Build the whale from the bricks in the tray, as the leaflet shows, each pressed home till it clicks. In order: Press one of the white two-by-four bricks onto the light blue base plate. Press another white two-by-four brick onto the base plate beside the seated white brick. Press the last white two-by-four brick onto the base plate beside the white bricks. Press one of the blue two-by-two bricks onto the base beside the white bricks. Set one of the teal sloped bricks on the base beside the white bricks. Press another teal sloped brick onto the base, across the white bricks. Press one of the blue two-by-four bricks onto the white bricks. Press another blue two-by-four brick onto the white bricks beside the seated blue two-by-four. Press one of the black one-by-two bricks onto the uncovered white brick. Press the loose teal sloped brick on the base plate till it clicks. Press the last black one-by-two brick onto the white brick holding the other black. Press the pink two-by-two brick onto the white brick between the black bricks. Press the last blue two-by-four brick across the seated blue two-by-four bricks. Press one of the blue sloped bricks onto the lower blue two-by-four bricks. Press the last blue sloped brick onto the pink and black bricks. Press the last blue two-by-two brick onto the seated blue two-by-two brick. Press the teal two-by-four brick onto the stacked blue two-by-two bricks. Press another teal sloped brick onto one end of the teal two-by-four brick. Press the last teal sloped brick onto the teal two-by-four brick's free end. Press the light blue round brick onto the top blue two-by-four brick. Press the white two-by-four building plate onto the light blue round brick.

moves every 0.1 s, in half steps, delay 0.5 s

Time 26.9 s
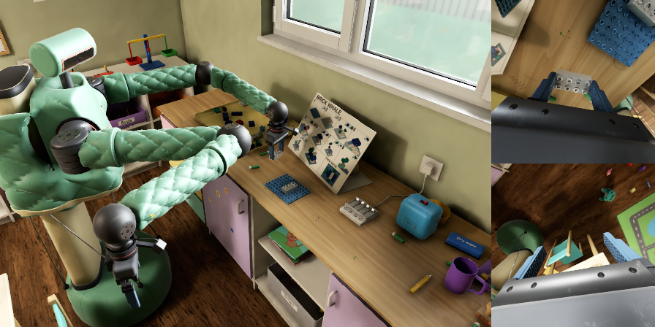C535 R426691388500600500524500403110e484651496 L531730581500600500433500426063e445664674

L508516444500514500500
L504514473499508497500
hold
L497498501
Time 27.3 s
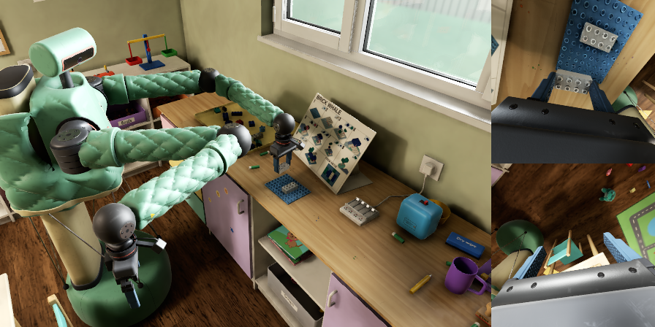C535 R426691388500600500524500403110e484651496 L535733558500600500422500438063e452666653

hold
hold
hold
hold
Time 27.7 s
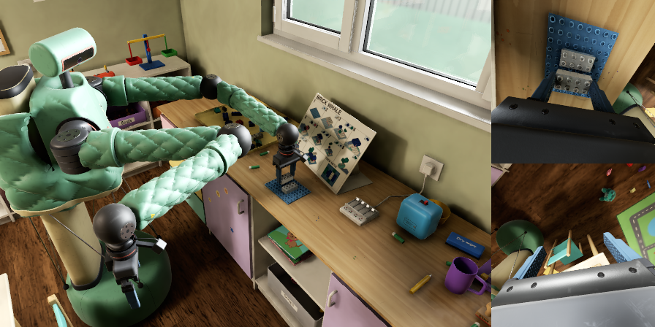C535 R426691388500600500524500403110e484651496 L537736550500600500418500443063e454669646

L498496504
hold
hold
hold
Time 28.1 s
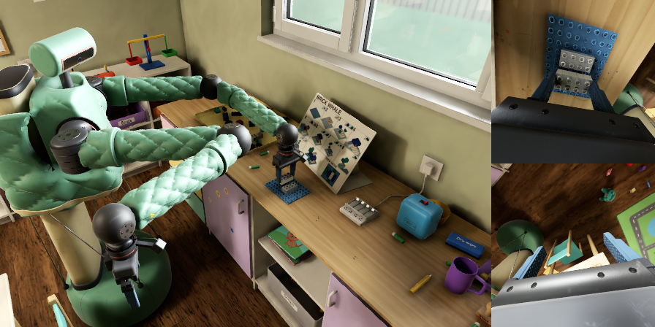C535 R426691388500600500524500403110e484651496 L537736550500600500418500443063e454669645

L497502501
L496508503
L497514501
L497516501
L498516499
L498512499500500500500
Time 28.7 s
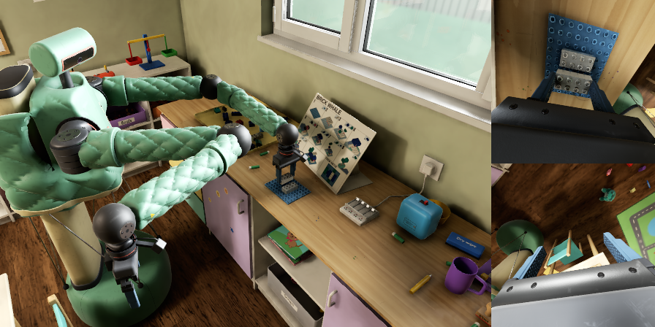C535 R426691388500600500524500403110e484651496 L537736550500600500418500443063e454669646

L497508501
L499506502
L499506502
L497506501
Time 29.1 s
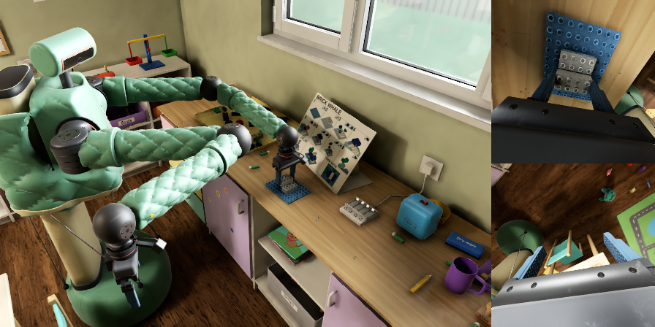C535 R426691388500600500524500403110e484651496 L537740550500600500418500443063e453671645

L497512501
L497520501e504514478
L497526501
L497528501
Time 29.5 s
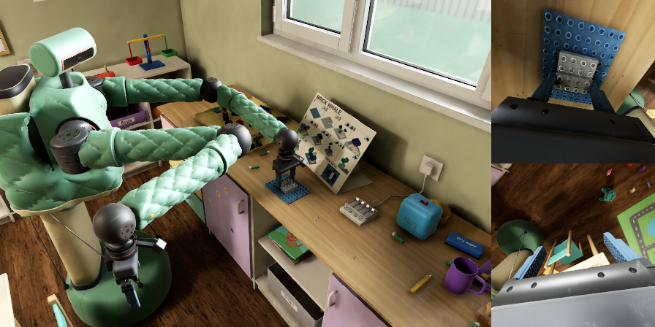C535 R426691388500600500524500403110e484651496 L537742550500600500418500443063e453673645

L497512501
L497502501
L497500501
hold
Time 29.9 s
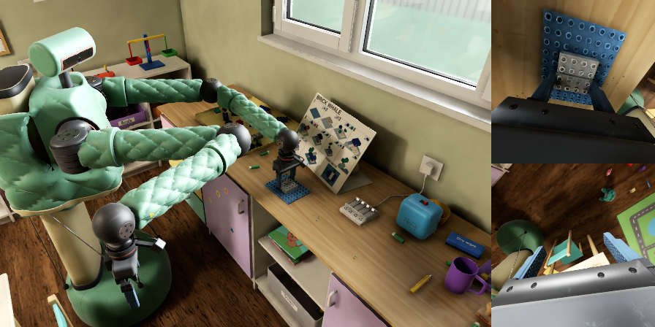C535 R425691388500600500524500403110e484651496 L537743550500600500418500443063e454673644

hold
L495500502500500500513
hold
hold
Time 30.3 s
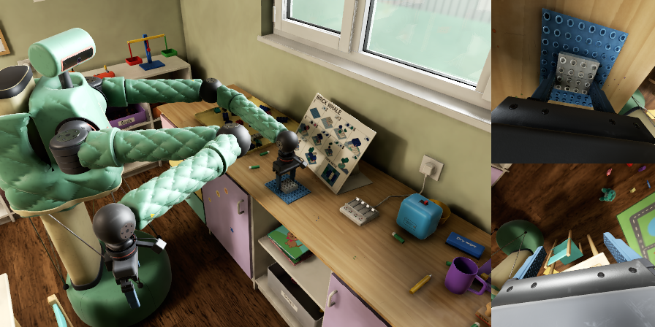C535 R426691388500600500524500403110e484651496 L537744550500600500418500443063e454673644

L497498501
L497492501
L497476501
L497460505
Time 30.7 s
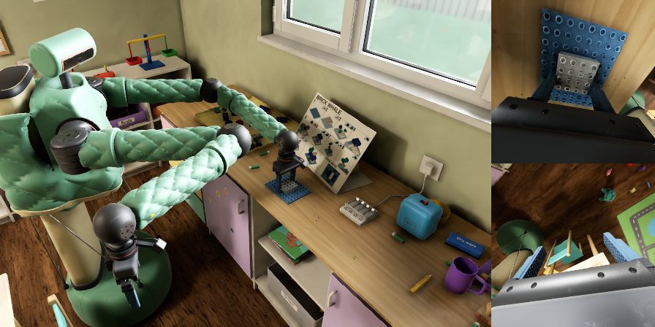C535 R426691388500600500524500403110e484651496 L537744550500600500418500443063e453673645

L492450525
L484448550e496478536
L478456581e489480564
L472466598e481490580
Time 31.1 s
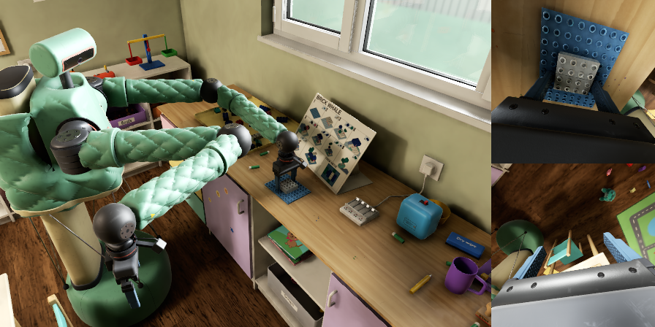C535 R426691388500600500524500403110e484651496 L537744550500600500418500443076e454672645

L469474607e475500586
L469478607e473498582
L468488609e467502584
L472486607e465500579
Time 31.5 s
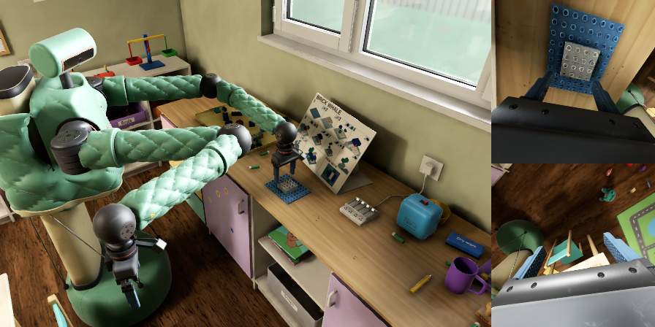C535 R426691388500600500524500403110e484651496 L535733557500600500418500443076e451666656

L470488610e464500578
L470492610
L469494607
L469494607e455506569
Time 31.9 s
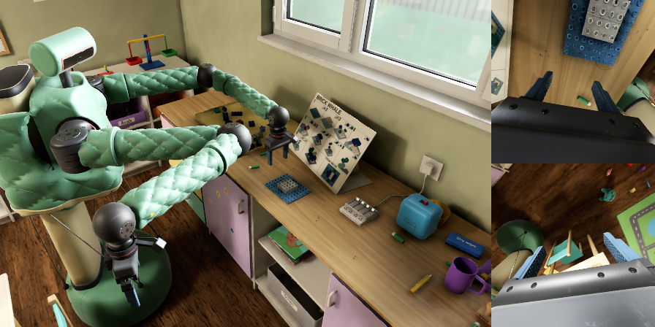C535 R425691388500600500524500403110e484651496 L528729580501600500418500443076e444664678

L469500607e455502565
L471502608
L469506607499502502500
L469506607e449508557
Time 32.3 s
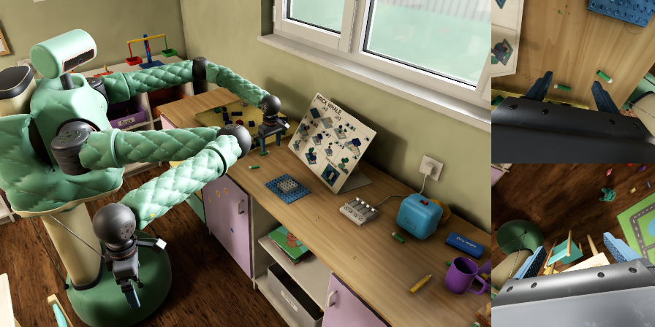C535 R426691388500600500524500403110e484652496 L522727603501600500418501443076e433663697

L472512607
L473516596
L479520570
L488522543
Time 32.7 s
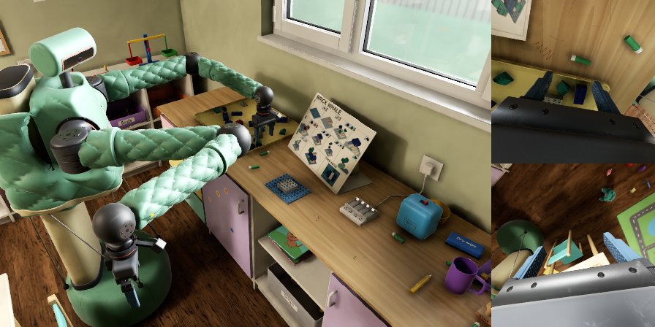C535 R425691388500600500524500403110e484651496 L516728626500600500417500444076e420663713

L493514519
hold
hold
hold
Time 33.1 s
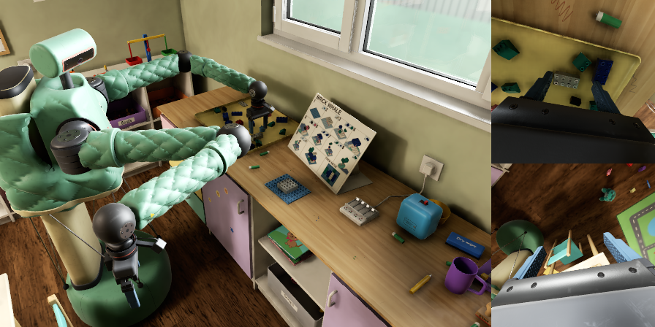C535 R426691388500600500524500403110e484652495 L510731648500600499417499444076e408665725

L499502502
L499510502
L497518501501502498500
L497522501e512508490
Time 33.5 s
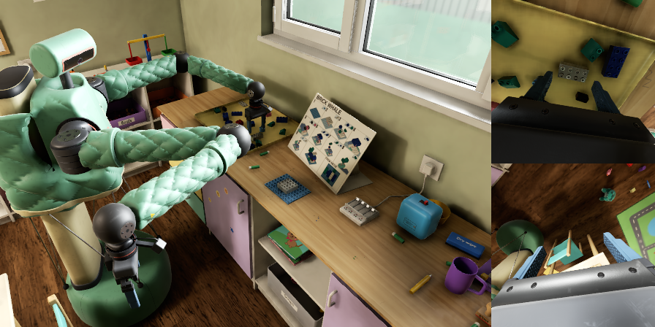C535 R426691388500600500524500403110e484652496 L509734651500600500417499444076e406666726

L497526501e512514488
L499526502e512516488
L497524501500500500500e509518491
L497518501
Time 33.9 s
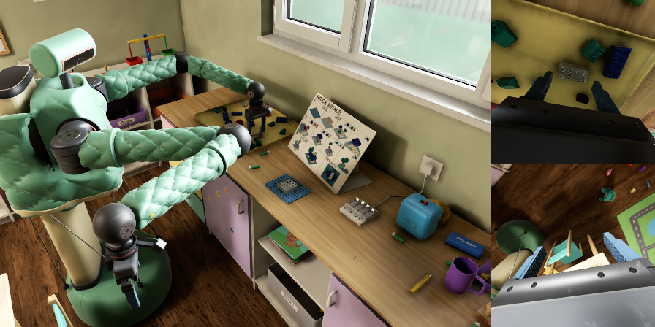C535 R426691388500600500524500403110e484652496 L509737651500600500417500445076e407667726

L497508501
hold
hold
hold
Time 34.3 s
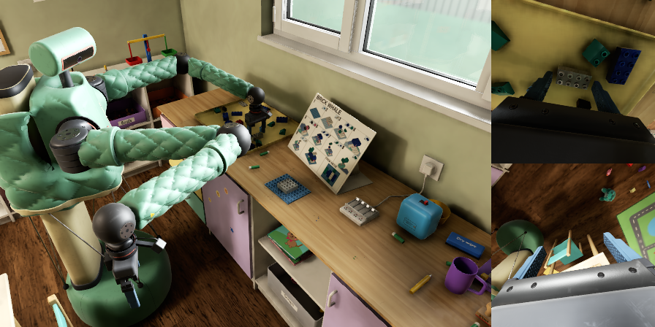C535 R426691388500600500524500403110e484651496 L509743651500600500417500445076e407669725

L499496502500500500460
L499498502500500500460
L498498499500500500460
hold
L497496501500500500490
